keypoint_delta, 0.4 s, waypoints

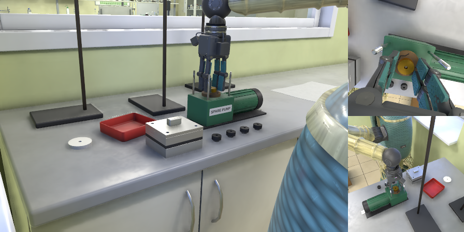R 119 201 891, -1 100 1, 86 0 50, 38. Camera 320, 1 32 95, 100 -2 0

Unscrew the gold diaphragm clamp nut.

R499500500496499548504499450
